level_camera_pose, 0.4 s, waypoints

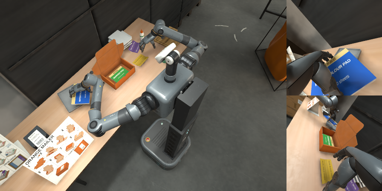R -5 1182 1165, 0 100 -1, -97 0 -26, 94, tips 16 -9 123, 29 102 125, 6 102 124, -18 102 121. L -520 1233 776, -8 100 3, 99 8 8, 96, tips 17 24 117, 30 -118 116, 6 -118 117, -19 -119 114. Base. Camera 2237, -3 86 51, 100 4 0
R499796541500600499403500474094t500500500i500500500m500500500r500500500 L370808444492600503599508508096t500500500i500500500m500500500r500500500 B500500500

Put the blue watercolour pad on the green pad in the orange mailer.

R499795541500600499403500474094t500500501 L385805443489599505597512479096t501477508i500514505m500508502r499503501
